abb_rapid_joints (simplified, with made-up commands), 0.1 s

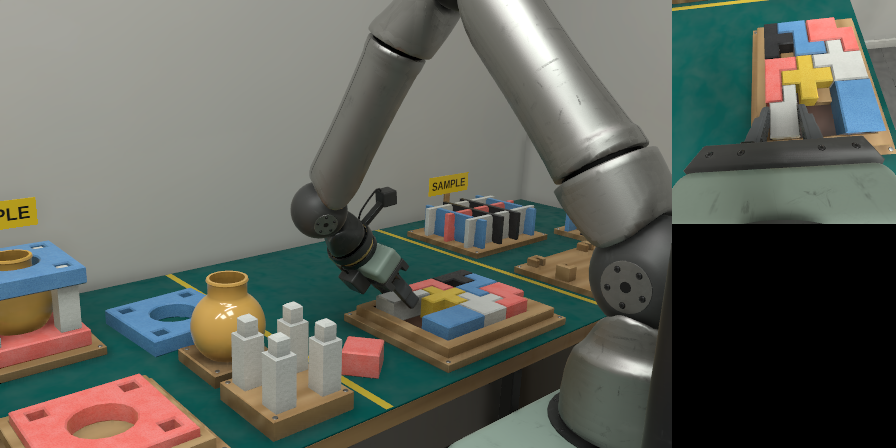R joints -1 34 10 120 -63 59 -29, 467 -85 48, -1 -71 -71, -100 0 1, 39. Torso joints 470. Base. Camera -258 638 440, 75 -61 -27, -63 -78 2
MoveAbsJ [-1.2,34.5,10.0,120.3,-63.2,58.7,-29.4], v10, fine, tool0;
g_MoveTo 39.4;
Set_torso [470.4];
Set_base [0.0,0.0,0.0];

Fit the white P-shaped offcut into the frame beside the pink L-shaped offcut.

g_MoveTo 61.4;
Set_base [0.0,-0.2,0.0];
